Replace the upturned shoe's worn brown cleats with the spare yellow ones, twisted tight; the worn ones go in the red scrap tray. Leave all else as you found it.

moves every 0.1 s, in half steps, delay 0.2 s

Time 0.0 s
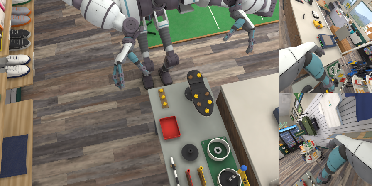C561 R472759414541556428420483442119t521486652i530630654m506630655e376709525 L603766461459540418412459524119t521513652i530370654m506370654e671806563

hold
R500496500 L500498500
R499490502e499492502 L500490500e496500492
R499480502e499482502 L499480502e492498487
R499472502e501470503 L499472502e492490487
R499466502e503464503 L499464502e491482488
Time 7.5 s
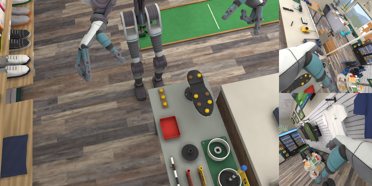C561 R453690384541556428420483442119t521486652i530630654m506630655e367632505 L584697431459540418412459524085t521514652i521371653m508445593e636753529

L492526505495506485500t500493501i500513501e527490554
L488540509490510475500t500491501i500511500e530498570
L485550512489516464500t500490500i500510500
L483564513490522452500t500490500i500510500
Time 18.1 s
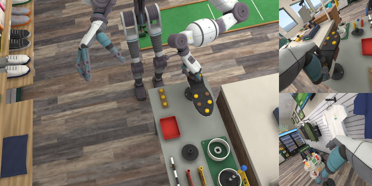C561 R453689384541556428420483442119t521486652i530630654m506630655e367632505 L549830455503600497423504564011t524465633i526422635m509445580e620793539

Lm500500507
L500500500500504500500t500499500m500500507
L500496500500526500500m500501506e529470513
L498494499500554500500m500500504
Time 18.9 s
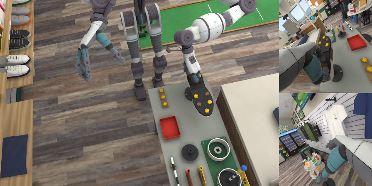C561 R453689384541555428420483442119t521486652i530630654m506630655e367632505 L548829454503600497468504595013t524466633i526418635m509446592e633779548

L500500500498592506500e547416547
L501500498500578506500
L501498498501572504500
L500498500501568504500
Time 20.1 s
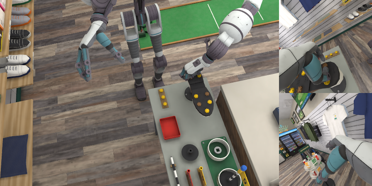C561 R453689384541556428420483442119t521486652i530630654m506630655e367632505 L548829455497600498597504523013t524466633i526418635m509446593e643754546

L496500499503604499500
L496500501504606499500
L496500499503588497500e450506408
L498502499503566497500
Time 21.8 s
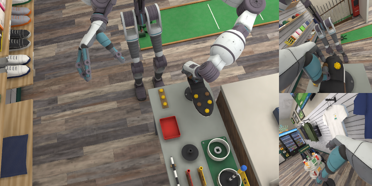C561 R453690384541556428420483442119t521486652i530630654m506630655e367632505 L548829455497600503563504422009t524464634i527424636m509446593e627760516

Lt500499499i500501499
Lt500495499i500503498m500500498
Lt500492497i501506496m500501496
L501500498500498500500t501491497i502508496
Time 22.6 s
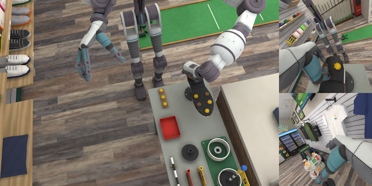C561 R453690384541556428420483442119t521486652i530630654m506630655e367632505 L547829455498600503570504429007t524464633i527426636m509446588e630759520

L503500499499406502500e548490592
L503500499499404504500m500500496
L503500499499408504500
L504502501499414504500m500499497e534478578
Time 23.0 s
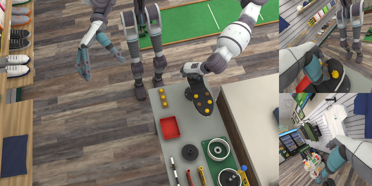C561 R453689384541555428420483442119t521486652i530630654m506630655e367632505 L547829455498600501599503484007t523464634i527426636m509446583e639757537

L504500501497422503500
L501500503497432501500
L501500503499438502500m500499499e511504546
L501500503499438502500
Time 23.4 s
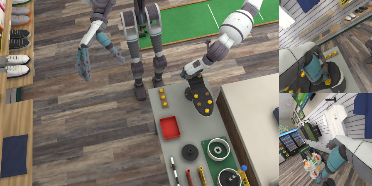C561 R453690384541556428420483442119t521486652i530630654m506630655e367632505 L548829454497600499590503544007t523463634i527426636m509445580e644754550

L501502503497438501500
L501502504497438501500
L501502504500436500500
L501502503500430500500
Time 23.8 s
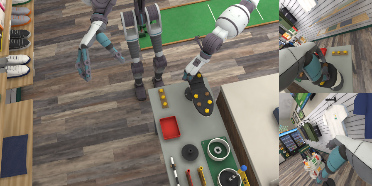C561 R453690384541556428420483442119t521486652i530630654m506630655e367632505 L548829454497600498561503579008t523463634i527426636m509444579e644757557

L501502503498424499500
L501502504498416499500
L499502504498408499500e457576459
L499502504499406497500
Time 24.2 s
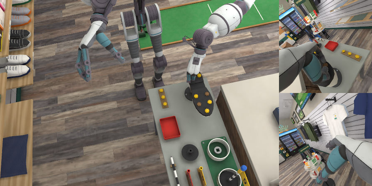C561 R453690384541556428420483442119t521486652i530630654m506630655e367632505 L549829454498600497512503599008t523463634i527426636m509444579e640768556

L499502504501406498500
L499502504501416498500e430580430
L497500501501432496500
L497498501501460496500
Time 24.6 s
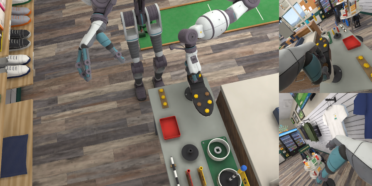C561 R453690384541556428420483442119t521486652i530630654m506630655e367632505 L549829455500600496447503584007t524463634i527426636m509444579e628785544

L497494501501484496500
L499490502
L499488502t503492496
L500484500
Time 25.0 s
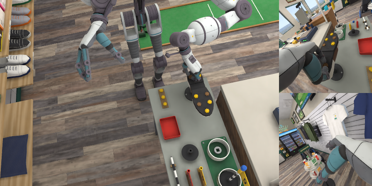C561 R453689384541556428420483442119t521486652i530630654m506630655e367632505 L549828455502600497427504569008t524463634i527426636m509444579e623790539

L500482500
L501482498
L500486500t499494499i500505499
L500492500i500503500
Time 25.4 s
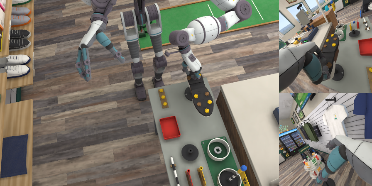C561 R453690384541556428420483442119t521486652i530630654m506630655e367632505 L549824455503600497427504569000t526457630i528434632m509444579e623790538

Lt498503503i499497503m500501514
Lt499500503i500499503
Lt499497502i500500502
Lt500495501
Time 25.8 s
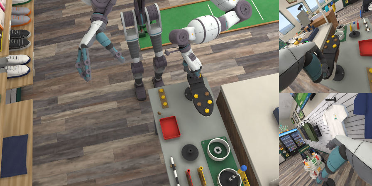C561 R453689384541556428420483442119t521486652i530630654m506630655e367632505 L549823455503600497427504569000t525456632i528434634m509446587e623789537

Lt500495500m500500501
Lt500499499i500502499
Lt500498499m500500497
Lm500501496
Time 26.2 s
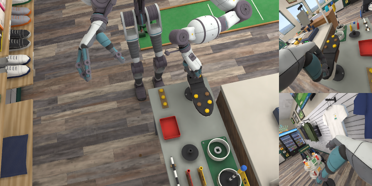C561 R453690384541556428420483442119t521486652i530630654m506630655e367632505 L549823455503600497427504569000t524452634i528434636m509446593e623789537

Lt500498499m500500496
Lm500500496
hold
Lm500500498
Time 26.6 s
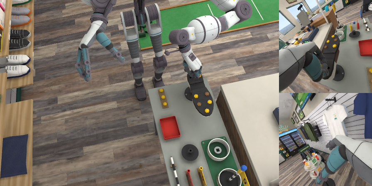C561 R453689384541556428420483442119t521486652i530630654m506630655e367632505 L549823455503600497427504569000t524452633i528435635m509446589e623789537

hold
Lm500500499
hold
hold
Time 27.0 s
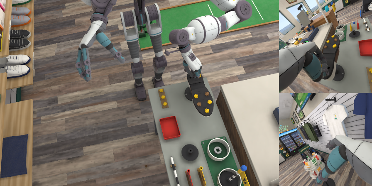C561 R453689384541556428420483442119t521486652i530630654m506630655e367632505 L549823455503600497427504569000t524452633i528435635m509446586e623789537

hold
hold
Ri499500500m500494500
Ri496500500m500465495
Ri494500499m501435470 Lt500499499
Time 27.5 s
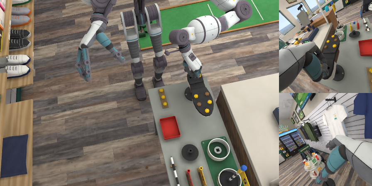C561 R453690384541556428420483442119t521486652i530630654m506629654e367632505 L549823455503600497427504569000t524452633i528435635m509446585e623789537

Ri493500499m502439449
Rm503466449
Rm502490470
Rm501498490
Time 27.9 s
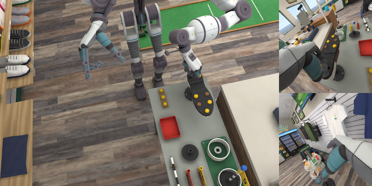C561 R453690384541556428420483442086t521486652i522629653m508557605e367632505 L549823455503600497427504569000t524452633i528435635m509446585e623789537

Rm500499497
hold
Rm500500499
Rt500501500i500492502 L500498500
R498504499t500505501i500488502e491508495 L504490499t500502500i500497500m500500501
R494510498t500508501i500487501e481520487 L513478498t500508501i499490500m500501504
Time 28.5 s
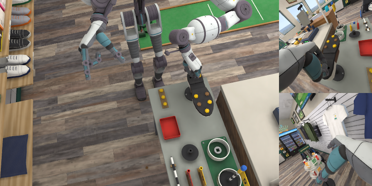C561 R453690384541556428420483442085t521486652i521629653m509554593e367632505 L549823455503600497427504569000t524452633i528435635m509446585e623789537

R489518496501500503500t500509501i500489500e469534480 L529470496498504499500t500512500i498485500m500500507
R482528496502498505500t500510500i500490500e461548473 L544466495494510498500t500511500i498487500
R479536494502498505500t500510500i500490499e456552474 L560466494484516496500t500506500
R474538495502498505500t500510500i500490494e464542483 L572466494475522493500
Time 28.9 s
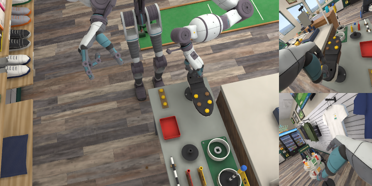C561 R452692384540557428421482442067t522496653i521612654m509554593e361639501 L553818454503600496429505570007t524461633i526423635m509446591e628784541

R474546495502498505500t499510500i501490488 L580470497472526488500
R472546494502498507500t500509497i503491484 L587470495470530483500
R469552493504498508500t501510491i503492488 L592474493475534480500
R467552490504498508500t502511484i502492494 L597476490484538479500
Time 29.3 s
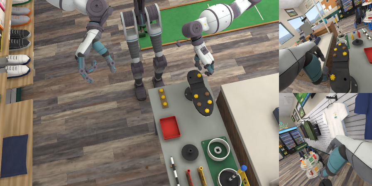C561 R446701382539560430422480440046t521509653i523597645m509554593e355646498 L569811452509597478443523579013t524465633i526418635m509446593e641769561

R467552490504498508500t502509484i500496498 L603474486495540479500
R467552490504498508500t501509489i500497499 L607474486501540479500
R469548491504498506500t500504496 L607474486505536481500
R473544492502498505500t500502499 L602478488505532485500
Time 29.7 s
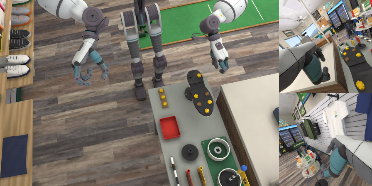C561 R439713380536564432425477438028t524523636i525588635m509554593e351651497 L591805449517593467472536589013t524465633i526418635m509446593e649747581

R479538494502498505500t500501500i500499500 L587482489504524489500
R482532496502498505500t500503500 L572484490503518492500
R484522496i500499500 L554490492501512496500
R490512498t501505499i501495499m500500497 L538492495500506500500
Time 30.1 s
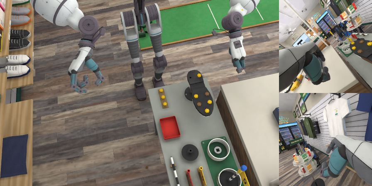C561 R433722379535567434427475436023t524527634i525587635m509554593e348655496 L611801447520592467495534594013t524465633i526418635m509446593e651735591

R496506499t500500499i500499500m499500500 L520496499500504500500
R498502499t500500499i500501500m500500501 L507498498
Rt500499500
R500500500 L500500500
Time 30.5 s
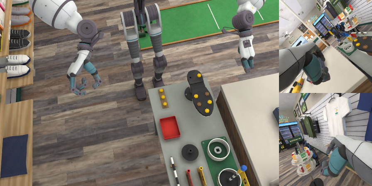C561 R432724378535567434427475436019t524530633i526584635m508554592e347657496 L618799446519592467500534594013t524465633i526418635m509446593e651733593

hold
hold
R497504501503502499500
R493508502504502495500
R489512502506504489500
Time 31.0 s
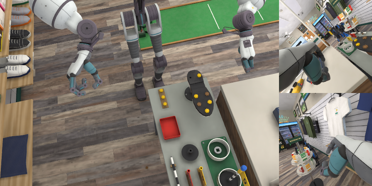C561 R431725379535567434427475436020t524530633i525586635m509554593e347657496 L618799446519592467500534594013t524465633i526418635m509446593e651733593

R484514503507506486500
R480518501509506482500e481516510
R480524503510506478500e479520512
R478526507513508475500e476524513
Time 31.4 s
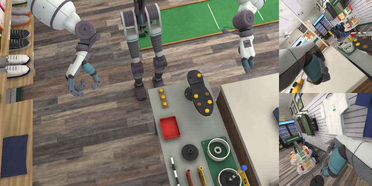C561 R429727379538567436423485438020t524530633i525586635m509554593e344660497 L618799446519592467500534594013t524465633i526418635m509446593e651733593

R478528509515510471500e472532513
R476532508516512467500e469536514
R478538509517512464500e469538516
R480536510518514462500e469540516
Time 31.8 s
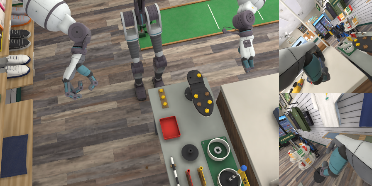C561 R425733381547564440418507443020t524530633i525586635m509554593e337667500 L618799446519592467500534594013t524465633i526418635m509446593e651733593

R481538512517514457500e465546519
R484538514520514452500e465552521
R488538515521516448500e465558521
R493538514522518446500e465564519
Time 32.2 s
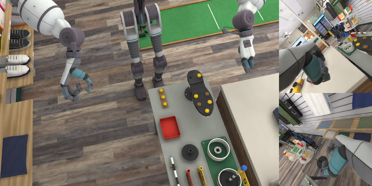C561 R421741383560555442420539454020t524530633i525586635m509554593e330677504 L618799446519592467500534594013t524465633i526418635m509446593e651733593

R498534512523518442500e468568518
R500532511524518440500e469568521
R502532511525520437500e472576520
R507526509524522434500e471586521
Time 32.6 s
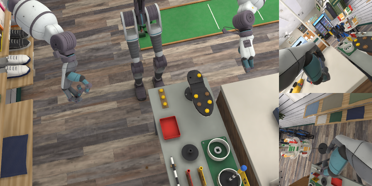C561 R420748386572537441440576474020t524530633i525586635m509554593e322691509 L618799446519592467500534594013t524465633i526418635m509446593e651733593

R510524508524522432500e475588521
R511518504525522430500e481590519
R511514500528522429500e483594517
R512512496528522427500
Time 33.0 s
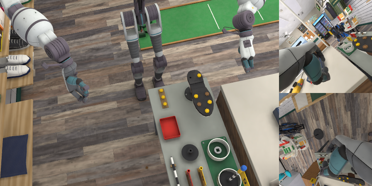C561 R422752387573511433483598498020t524530633i525586635m509554593e317710513 L618799446519592467500534594013t524465633i526418635m509446593e651733593

R511514493529522425500e494604517
R510512489530522424500e500612513
R509510486532522424500e505612510
R508510484532522424500e512608509
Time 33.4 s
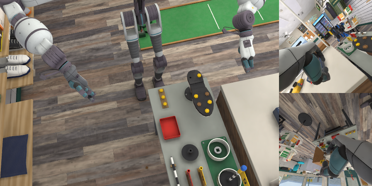C561 R423754386560490421538591517020t524530633i525586635m509554593e316730516 L618799446519592467500534594013t524465633i526418635m509446593e651733593

R507516481533522425500e516608508
R508516477535520427500e522608504
R509526476537520428500e529610502
R509526474537518428500e533604501
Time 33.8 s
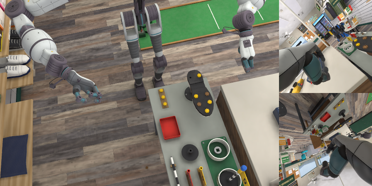C561 R424756381537485408583549525020t524530633i525586635m509554593e319751517 L618799446519592467500534594013t524465633i526418635m509446593e651733593

R509530474536518430500e539598499
R508542471537518433500e543598499
R511546470538518435500e546594497
R509554469539518438500e548588496
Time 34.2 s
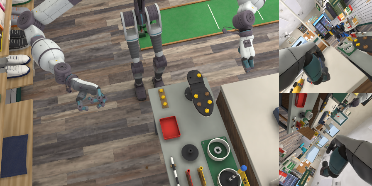C561 R425763375518498402598493518020t524530633i525586635m509554593e326772516 L618799446519592467500534594013t524465633i526418635m509446593e651733593

R508566467541520440500
R506576466541522445500
R505586468541524451500e556574497
R506600472542524455500e559574500
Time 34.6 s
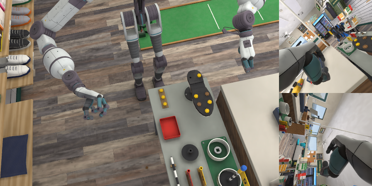C561 R426777368508523403584447495020t524530633i525586635m509554593e336788514 L618799446519592467500534594013t524465633i526418635m509446593e651733593

R507612479544526461500e556566499
R507618486546526466500e552556497
R511622493547524470500e551550499
R515616501545522476500e549544501
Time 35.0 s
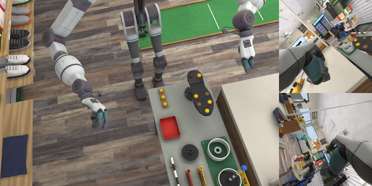C561 R427801363504552414559430460020t524530633i525586635m509554593e348802514 L618799446519592467500534594013t524465633i526418635m509446593e651733593

R517614511543520481500
R519606518540516485500
R520594520534514487500e536530500
R522584521532512488500e536530500
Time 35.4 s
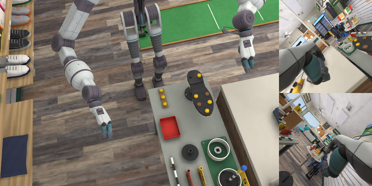C561 R431827364504576435539439431020t524530633i525586635m509554593e357810514 L618799446519592467500534594013t524465633i526418635m509446593e651733593

R523574523531510490500e532524499
R522560523526508492500
R520550522521506495500
R517542519518504496500
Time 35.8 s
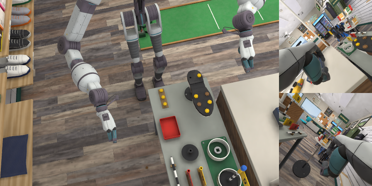C561 R436845370507589454527455415020t524530633i525586635m509554593e365815514 L618799446519592467500534594013t524465633i526418635m509446593e651733593

R514528514514504497500
R509520510510502497500
R504512506
hold
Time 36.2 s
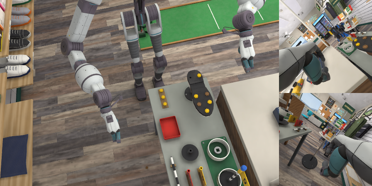C561 R439853374508593465523464410020t524530633i525586635m509554593e367817514 L618799446519592467500534594013t524465633i526418635m509446593e651733593

hold
R500500500 L500498500
R499504502e506508502
R499508502e507512505
R501512503502500501500e505514504 L500500500
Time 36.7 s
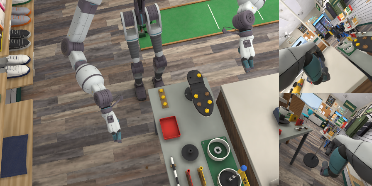C561 R439854374509594466523465409020t524530633i525586635m509554593e367818514 L618799446519592467500534594013t524465633i526418635m509446593e651733593

R500510500e504514501
R499516502e502518501 L500498500e503500499
R500518500e501522503 Le503502499
R500520500e502524501 Le502504501
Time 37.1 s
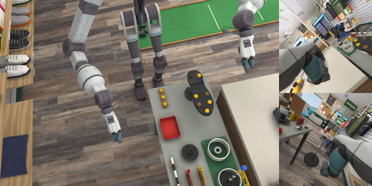C561 R439857375508594467523466409020t524530633i525586635m509554593e368821515 L618799446519592467500534594013t524465633i526418635m509446593e651733593

R500520500e502526501 Le502506501
R500522500e502530501 Le502508501
R500524500e502534501 Le501510503
R500526500e500536500 Le501512503
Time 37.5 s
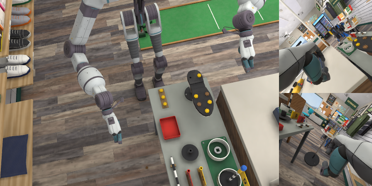C561 R439862375508594467523466409020t524530633i525586635m509554593e369827515 L618799446519592467500534594013t524465633i526418635m509446593e652734593

R500530500500500500500e501538498 Le501512503
R500530500e501540498 Le501514503
R500532500e503542499 Le501516504
R501534498e503544499 Le501518504
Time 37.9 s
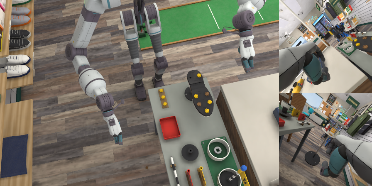C561 R439869375508594467523466409020t524530633i525586635m509554593e369835515 L618799446519592467500534594013t524465633i526418635m509446593e652737593

R501532498e501544498 Le499520504
R500538500e500546500 L500500500e499522504
R500540500e502546501 Le499524504
R501540498e502546501 Le499524504
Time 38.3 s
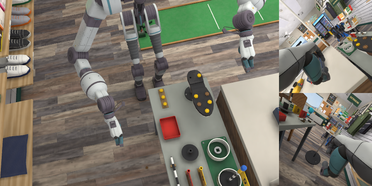C561 R439876375508594467523466409020t524530633i525586635m509554593e369844515 L618799446519592467500534594013t524465633i526418635m509446593e652741594

R499538497e502546501 Le499524504
R500540500e504546501 Le499526504
R500542500e504546501 Le499526504
R501546498e504546501 L500500500e499528504
